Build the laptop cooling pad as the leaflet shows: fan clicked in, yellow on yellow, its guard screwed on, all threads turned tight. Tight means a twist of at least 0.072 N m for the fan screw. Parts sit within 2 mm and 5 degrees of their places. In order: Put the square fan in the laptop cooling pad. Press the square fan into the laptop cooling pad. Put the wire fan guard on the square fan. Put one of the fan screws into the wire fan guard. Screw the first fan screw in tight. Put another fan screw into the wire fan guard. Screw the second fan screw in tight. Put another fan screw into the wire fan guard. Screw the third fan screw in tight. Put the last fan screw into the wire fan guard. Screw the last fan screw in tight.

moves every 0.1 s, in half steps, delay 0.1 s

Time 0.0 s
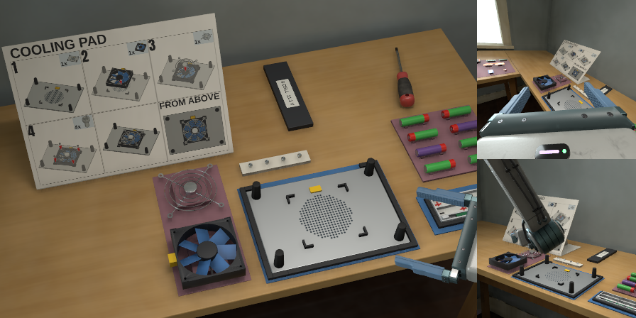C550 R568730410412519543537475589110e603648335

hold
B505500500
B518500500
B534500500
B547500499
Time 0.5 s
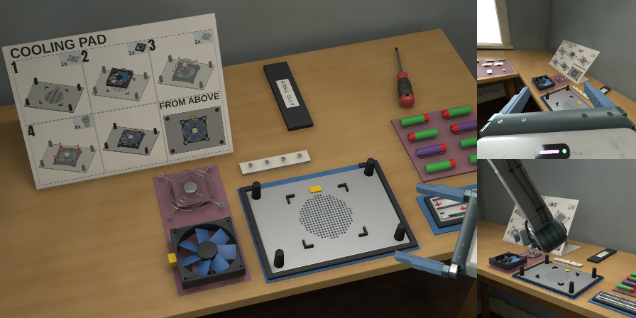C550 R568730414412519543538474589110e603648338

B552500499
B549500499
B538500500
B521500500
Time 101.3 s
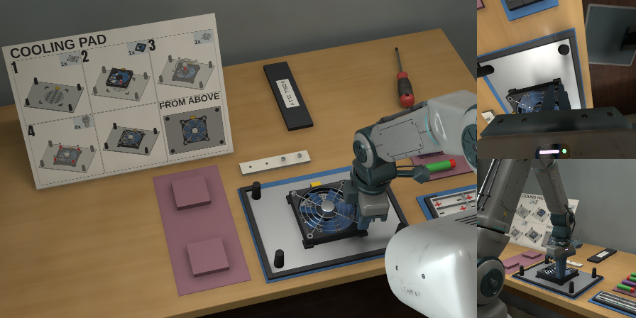C550 R561784448500600500497500400007e584660394

R500500500500616500500
R500500500500616500500e464502487
R500500500500616500500
R500500500500616500500
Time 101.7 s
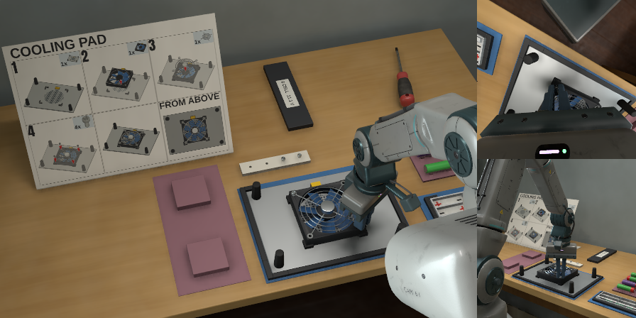C550 R561784448500600500424500435007e578660391

R500500500500616500500
R500500500500616500500
R500500500500616500500
R500500500501616498500
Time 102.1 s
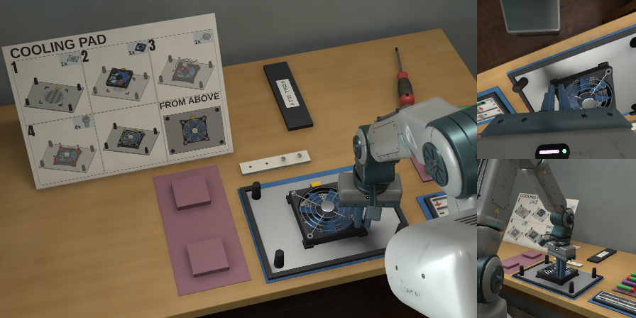C550 R561784448500600500401500512007e572661389

R500500500501616498500
R500500500502616501500
R500500500502616501500e461512485
R500500500500616500500
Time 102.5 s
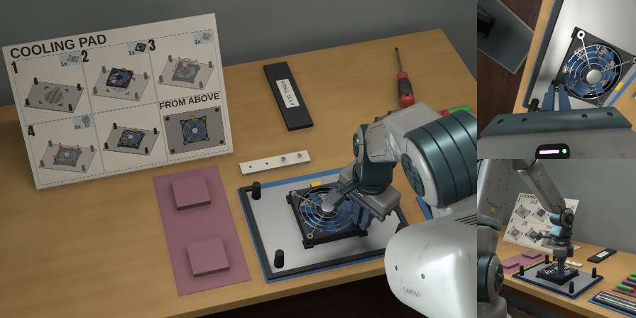C550 R561784448500600500442500582007e565662387

R500500500501616498500
R500500500501616498500
R500500500502616501500
R500500500502616501500
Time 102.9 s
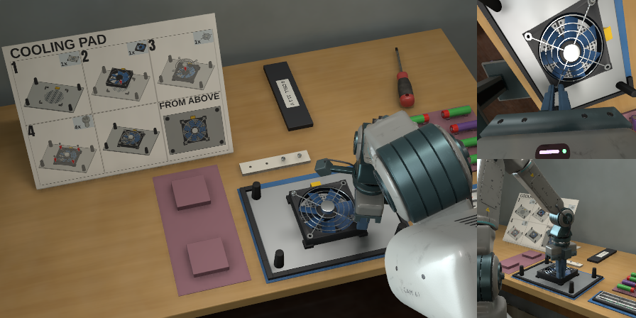C550 R561784447500600500522500598007e556665384

R500500500502616501500
R500500500501616498500
R500500500500614500500
R500500500500604500500e451530488
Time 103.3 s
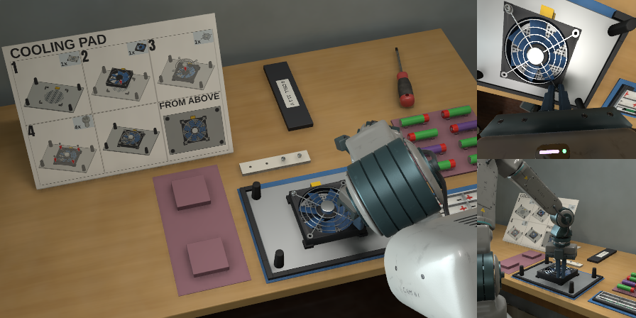C550 R561784448500600500587500550007e548669381

R500500500500566500500
hold
hold
R501500498500500500500
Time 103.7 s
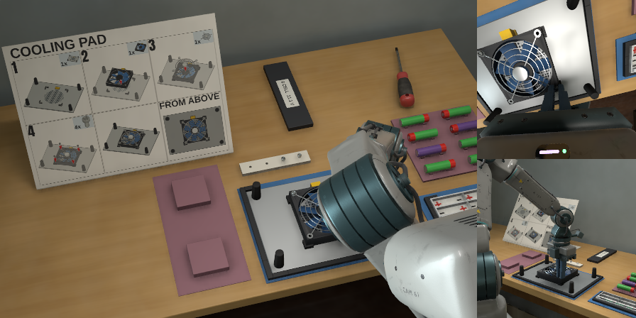C550 R561784448500600500600500503007e541674380

R501500498500500500510
R501500498500500500508
hold
R500500500
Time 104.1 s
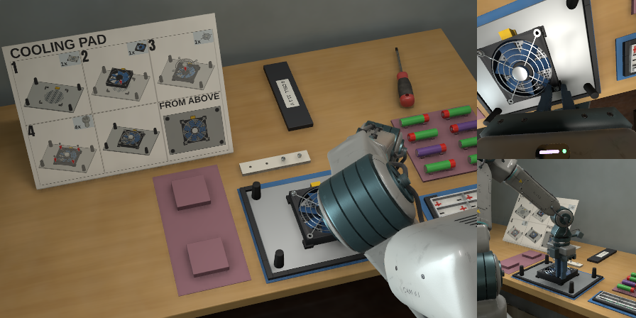C550 R561784447500600500600500503016e541673380

R499498502500500500505
R499482502500496500500
R495466506500488500500
R484464521500458500500
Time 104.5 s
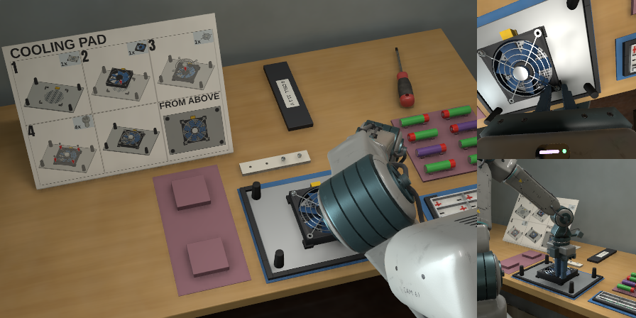C550 R560783448500600500600500504020e542673379

R471474538500424500500
R464486550500402500500
R462496552498396499500
R461500551498396499500
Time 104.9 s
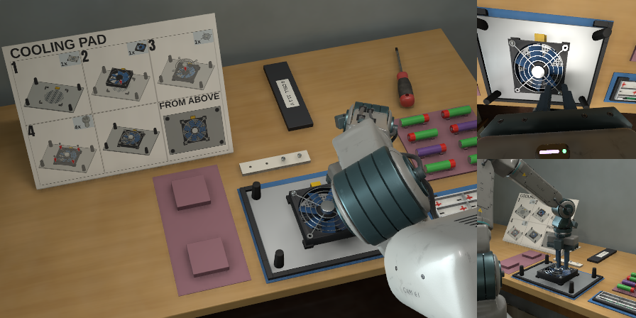C550 R555777454500600500588500548020e546671381

R461500551500394500500
R462500549499394502500e512514540
R462500549499394502500
R461502551500394500500
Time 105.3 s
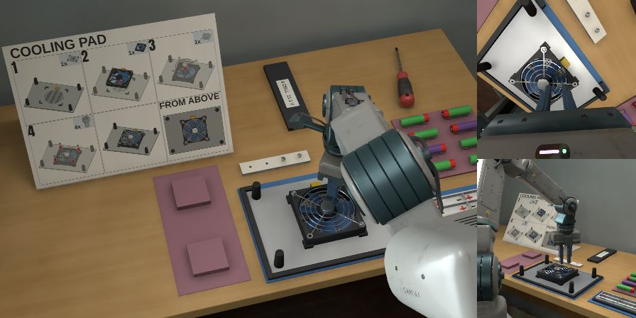C550 R547777465500600500530500595020e549673390

R462500552500394500500
R464500550500394500500
R461500551500396500500
R461500551499396502500
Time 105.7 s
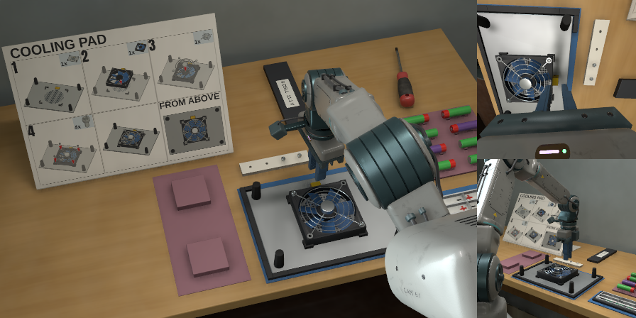C550 R539777475501600500456501590020e552677399

R461500551499394502500
R462502549500394500500
R463506547500394500500e505540542
R467522543500396500500e503546542
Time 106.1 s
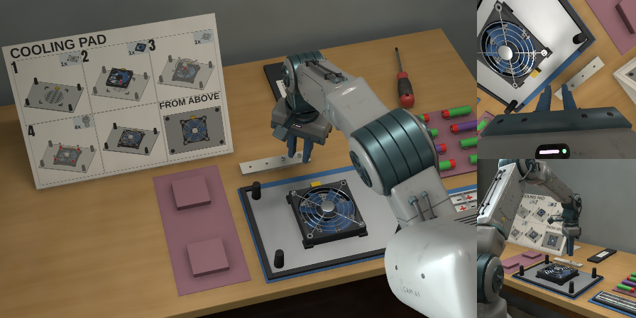C550 R531777485500600500406500535020e555684409

R472540536500404500500
R483548522500434500500
R491546511500468500500
R498536503502490501500
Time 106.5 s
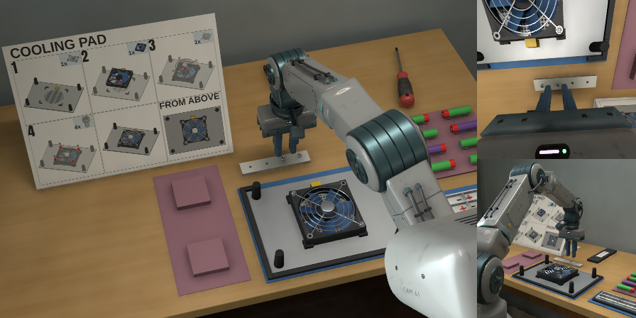C550 R525784493500600500404500472020e555693417

R500524500
hold
R500502500
hold
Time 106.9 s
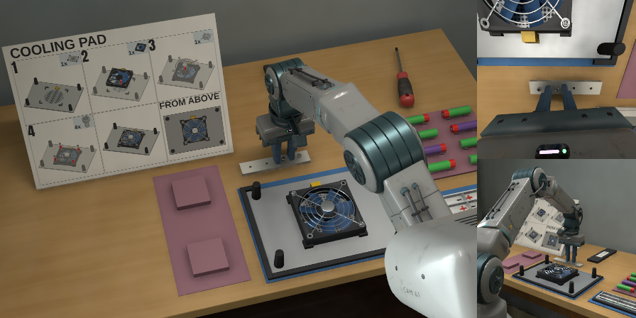C550 R525790493500600500405500468020e555695418

R500500500
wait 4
R500500500500500500480
hold
hold
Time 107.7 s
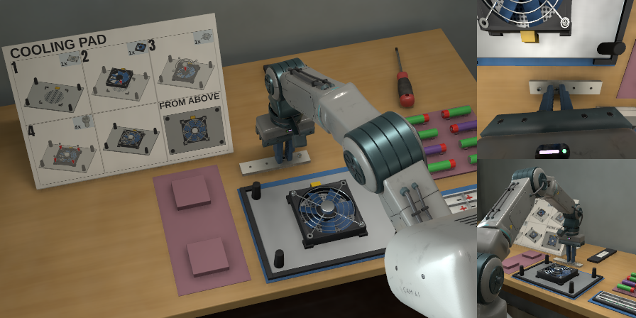C550 R525790493500600500405500468008e555696418

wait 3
R500480500500498500500
R501462498500492500500
R503446490500462500500
R504444478498428499500
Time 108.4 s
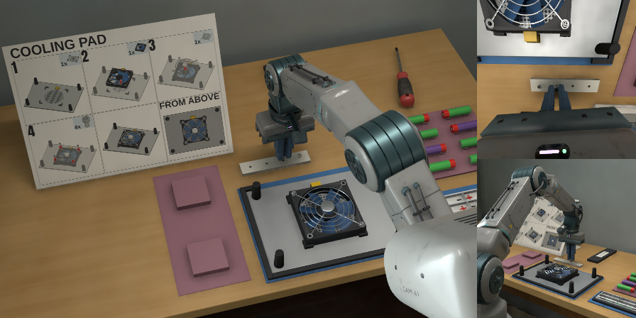C550 R525786493500600500406500466008e556694418

R506452466498404499500
R509466456498398499500
R512482449497396500500
R512490446497394500500
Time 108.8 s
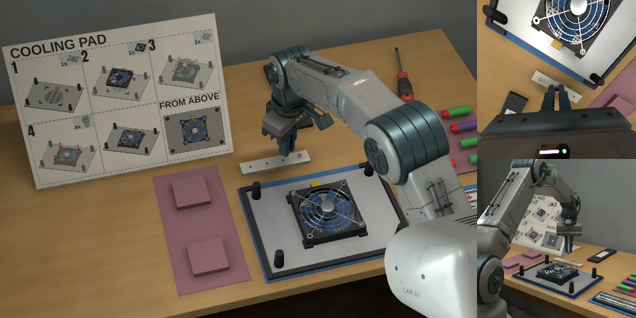C550 R526776487500600500443500418008e562684414

R511496443500394500500
R510498442500394500500e530462475
R511500443500394500500
R510500445498394499500
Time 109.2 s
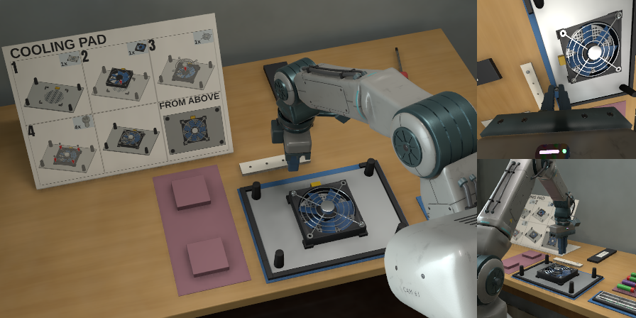C550 R529775475500600500515500401008e569675409

R513500444498394499500
R511500443500394500500
R511500443499394502500
R511498443497396500500
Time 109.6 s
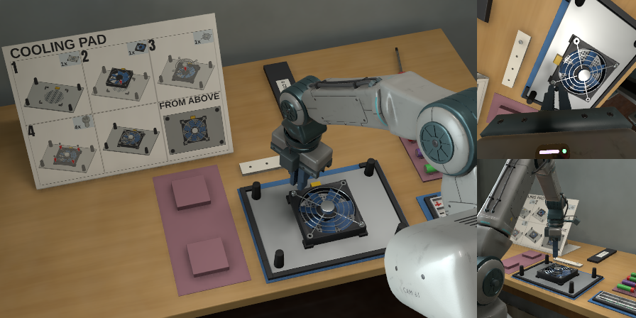C550 R531775464500600500579500439008e577669405

R511498443498396499500
R510500445500394500500
R511504443500394500500e527482481
R511508443499400502500e525484484
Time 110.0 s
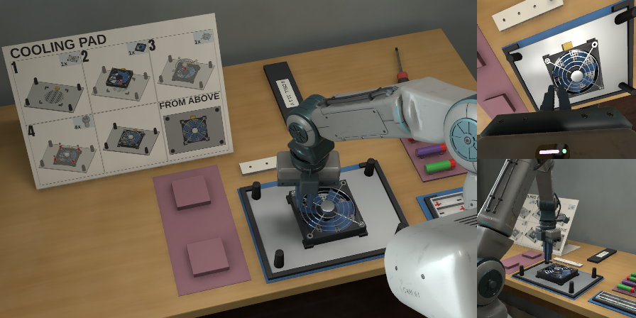C550 R533775452500600500600500510008e584665402

R508516451499428502500
R507524465500460500500
R505520481498484499500
hold
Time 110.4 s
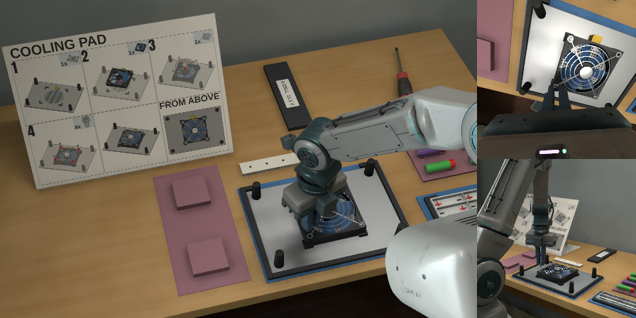C550 R536778442500600500581500559008e588663400

R500500500500500500500
hold
R500500500
hold
hold
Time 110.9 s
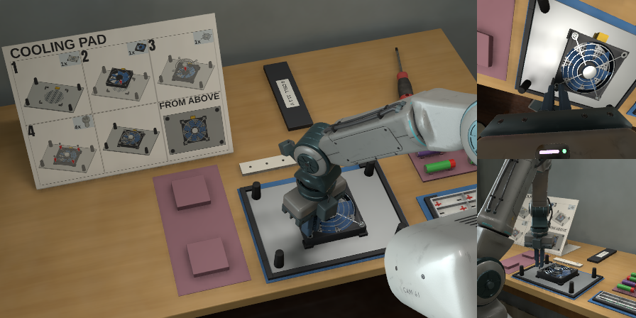C550 R536779441500600500580500561008e587663400

hold
R500504500
R502510501
R501510498
R501506498
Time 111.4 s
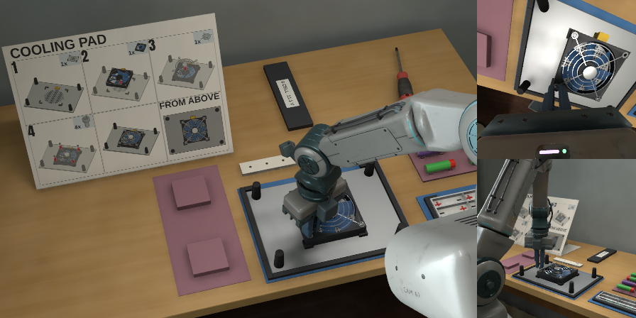C550 R536781441500600500580500561008e587664400

R500504500
R500504500
R500504500
R501504498
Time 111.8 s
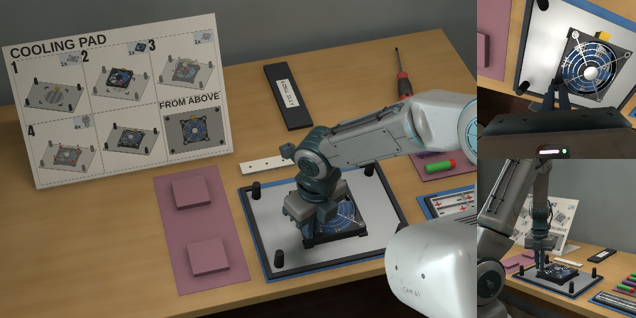C550 R536782441500600500580500561008e587664401

R501506498
R500508500
hold
hold
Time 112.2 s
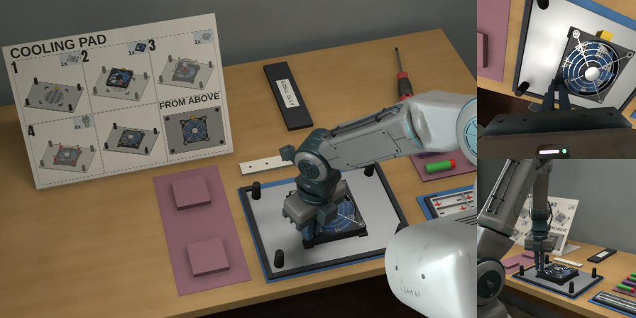C550 R536783441500600500580500560008e587664401

hold
R500502500
R500506500
R500506500
hold
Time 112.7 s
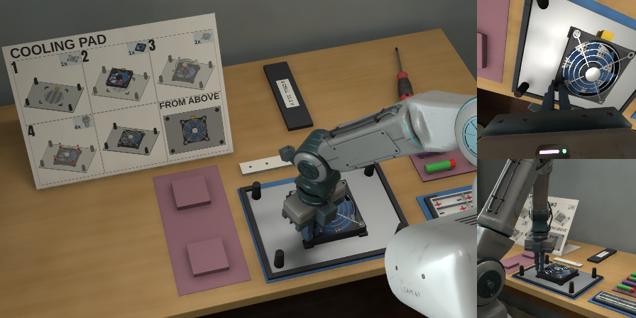C550 R536783441500600500580500560008e587665402

hold
R500504500500546500500
R500504500500592500500
R500504500500616500500
R500504500500618500500
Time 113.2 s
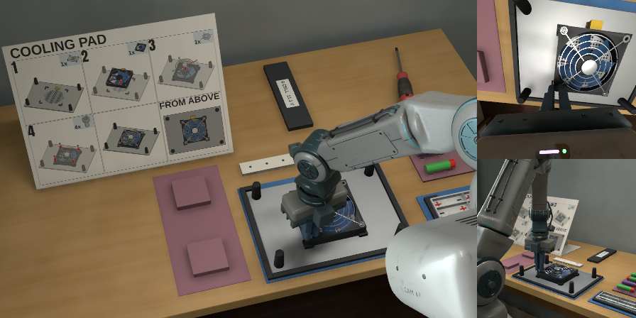C550 R536783441500600500594500534008e584664400

R500502500500618500500
R500502500500616500500
R500502500500616500500
R500502500500618500500e466496479
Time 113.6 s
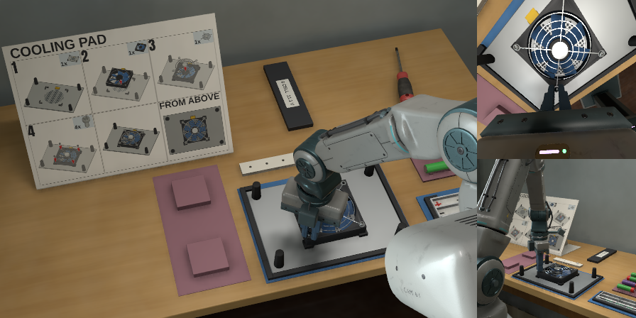C550 R536783441500600500588500453008e579663396

R500502500500618500500
R500502500500616500500
R500502500500616500500
R500502500500616500500
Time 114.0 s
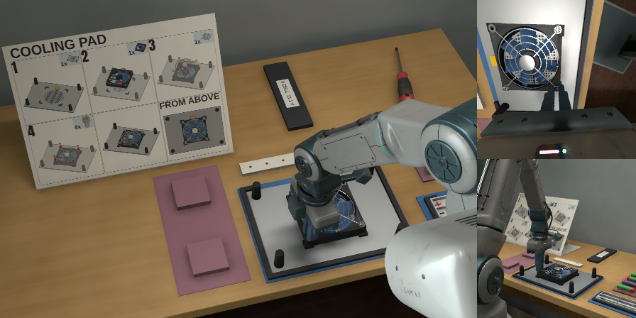C550 R536783441500600500524500403008e573662392

R499502502500616500500
R499502502500618500500
R499502502500618500500
R499502502500616500500e466504479
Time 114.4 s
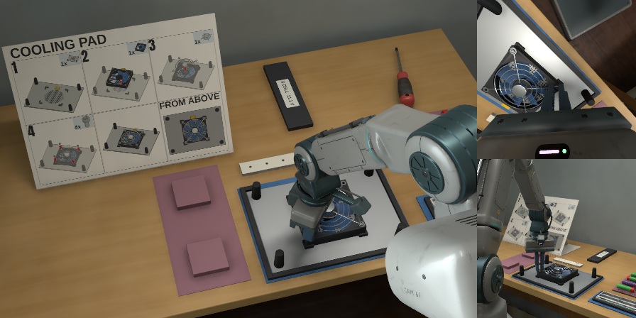C550 R536784441500600499445499417008e567662389

R499502502500616500500
R500502503501616498500
R500502503503616500500
R500502503503616500500
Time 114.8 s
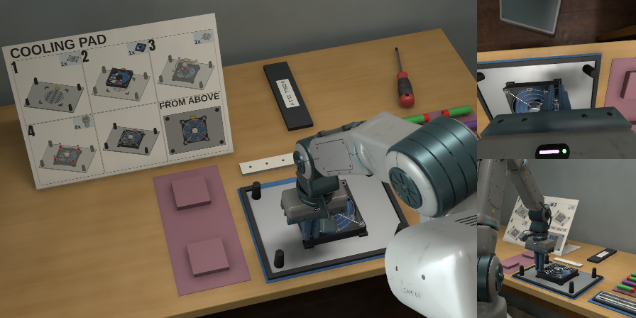C550 R536784441500600499401500485008e561663385

R500502503502616501500
R500502503500616500500
R500502503500616500500
R500502503503618500500
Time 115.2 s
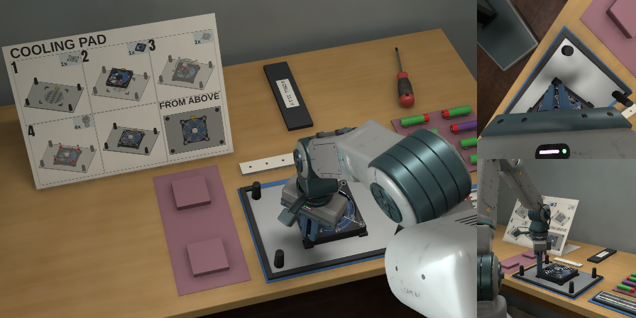C550 R535784441500600499422500563008e555664381

R502502501503618500500e460516474
R502500501503616500500
R502500501500616500500
R502500501500616500500
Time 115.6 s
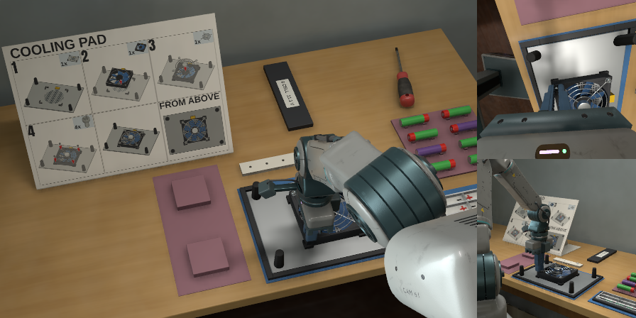C550 R535784441500600500494500600008e547667376

R502500501501616498500
R502500501501616498500
R500500500503614500500e456530476
R500500500503602500500
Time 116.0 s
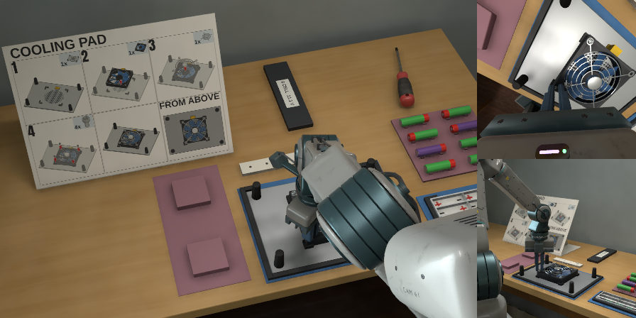C550 R535784441500600499570501571008e540672372

R500500500500564500500
R500500500500526500500
hold
hold
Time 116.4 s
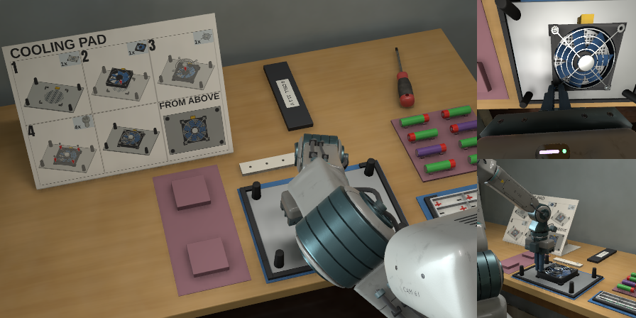C550 R535784441500600499596500530008e534676369

R500500500500500500510
R500500500500500500507
hold
hold
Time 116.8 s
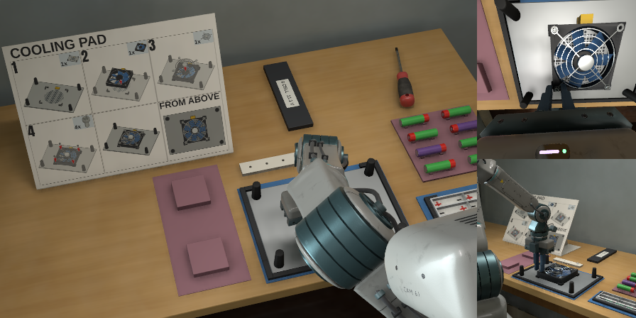C550 R535784441500600500596500529015e534676369

R502500501500492500500
R502500501500454500500
R500500500500410500500
R501500498500388500500
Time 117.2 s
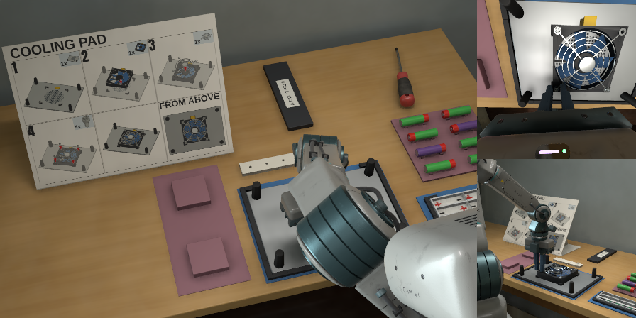C550 R535784441500600500591500541015e536675370

R501500498498384499500e537476521
R500498500498384499500
R500498500500384500500
R502498501499384502500
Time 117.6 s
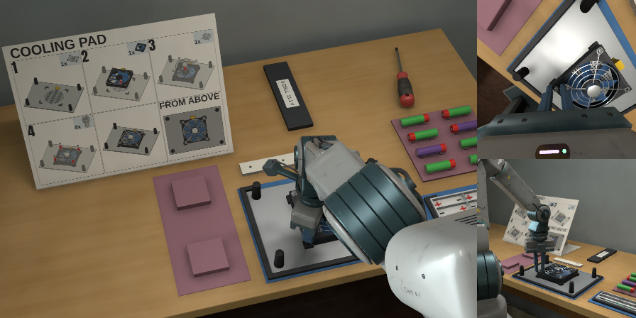C550 R535784441500600500533500595015e543669374

R502500501498384499500
R500500500498384499500e531488519
R498500499500384500500
R500500500499384502500
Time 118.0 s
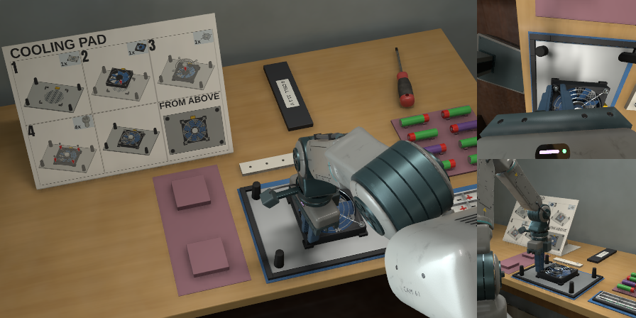C550 R535784441500600500452500588015e551666379

R502500501500384500500
R502498501500384500500
R500498497498384499500
R500500500498386499500
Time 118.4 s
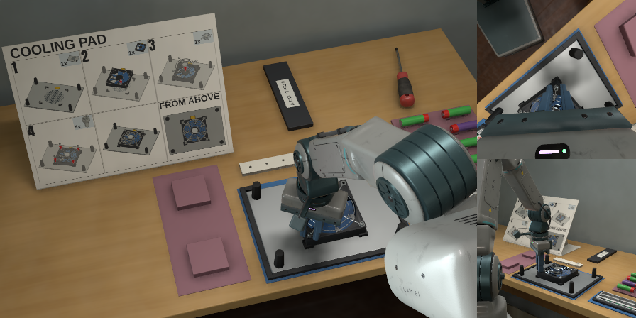C550 R536784441500600500403500523015e559663383

R500500500500384500500e523496516
R500500500500384500500
R501500498500384500500
R500500500498384499500
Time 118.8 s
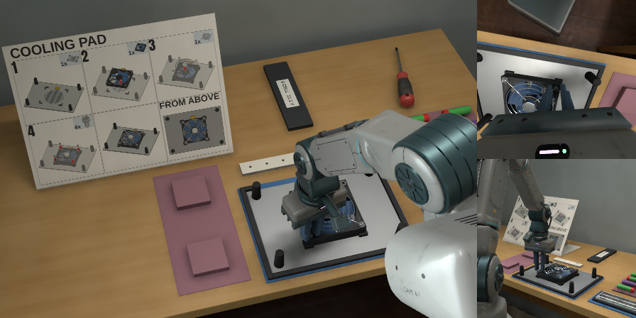C550 R536784441500600500417500444015e564662386

R500498500498384499500
R500498500500384500500
R502500501500384500500
R501500498500384500500
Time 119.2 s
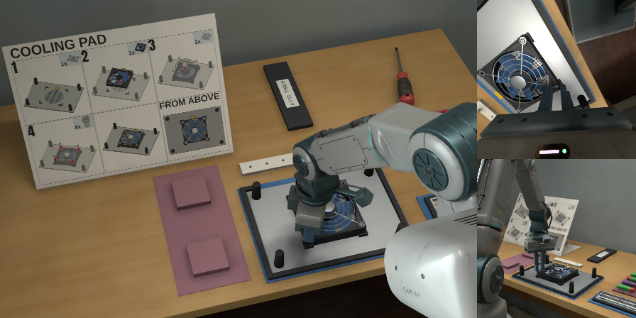C550 R536783441500600500486500401015e570662390

R500500500500384500500e523502516
R500500500500384500500
R500500500500384500500
R500500500500384500500
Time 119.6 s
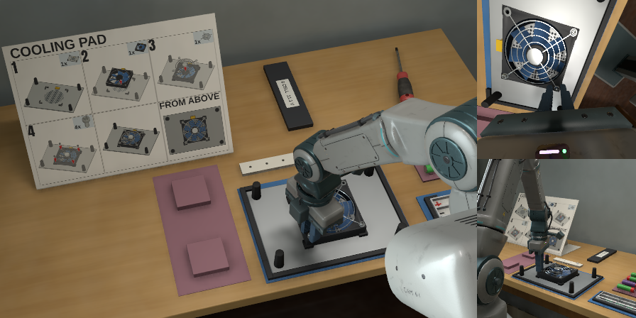C550 R536783441500600500564500423015e576662394

R501500498500386500500
R501500498498386499500e527506518
R500500500498384499500
R500498500499386502500
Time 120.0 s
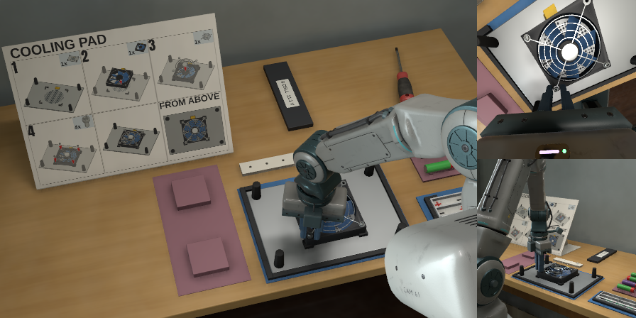C550 R536783441500600500600500495015e581663398

R500498500499398502500
R502500501500436500500
R500500500500474500500
R500500500
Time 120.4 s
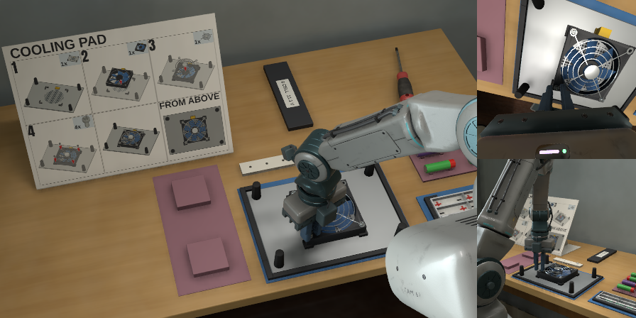C550 R536783441500600500581500559015e587665402

R500500500500500500485
R500500500
hold
hold
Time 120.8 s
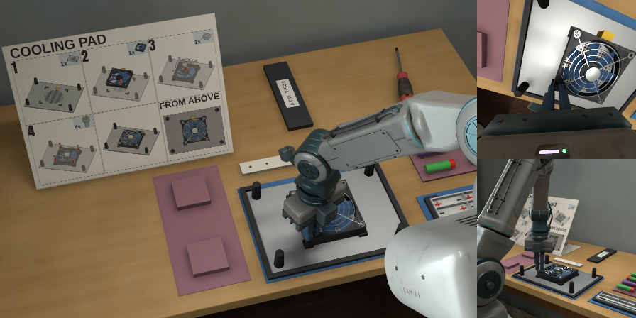C550 R536783441500600500579500561007e587665402

hold
hold
R500500500500546500500
R500500500500594500500e470490480
R500500500500616500500
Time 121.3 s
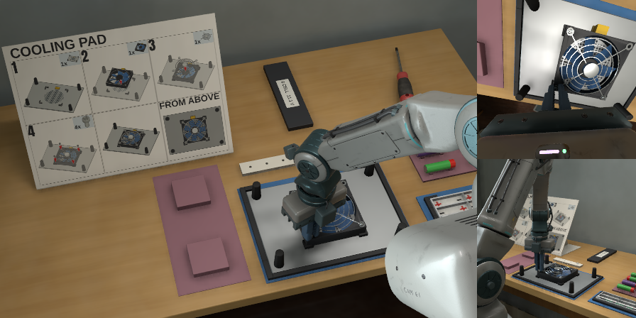C550 R536783441500600500590500543007e586665402

R500500500500616500500
R500500500500616500500
R500500500500616500500
R500500500500616500500
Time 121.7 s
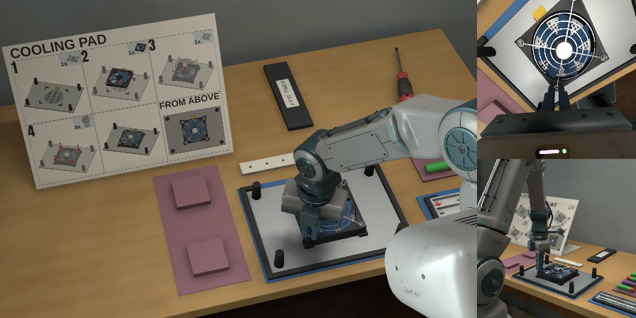C550 R536783441500600500592500462007e580663397

R502500501500616500500
R502500501501616498500
R502500501501616498500e466498479
R500500500500616500500
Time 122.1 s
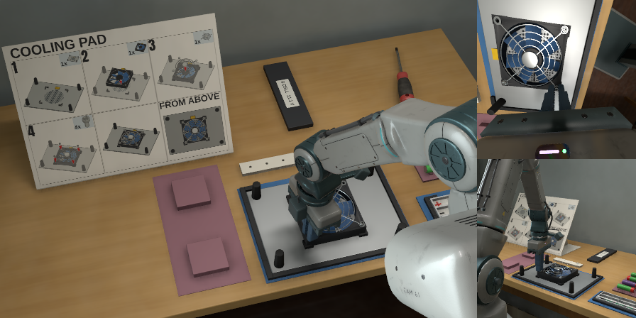C550 R536783441500600500534500406007e575662393

R500500500500616500500
R500500500500614500500
R500500500500614500500
R500500500500616500500
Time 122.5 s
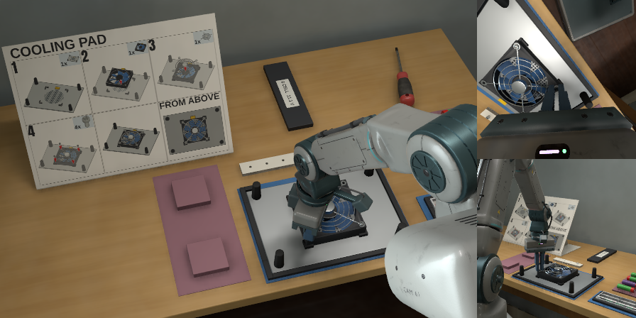C550 R536783441500600500454500411007e569662389

R502500501500616500500
R502500501500616500500e466506479
R502500501500616500500
R500500500501616498500
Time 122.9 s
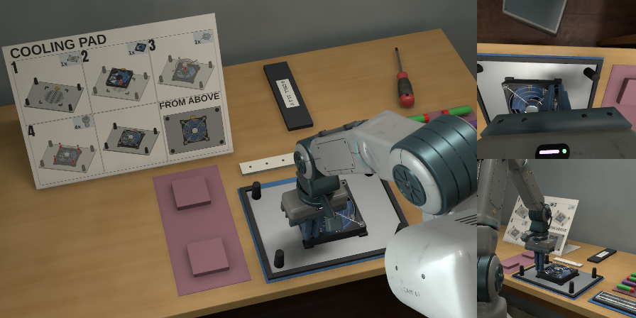C550 R536784441500600499403499475007e563663386

R500500500501616498500
R500500500500616500500
R500500500502616501500
R502500501502616501500
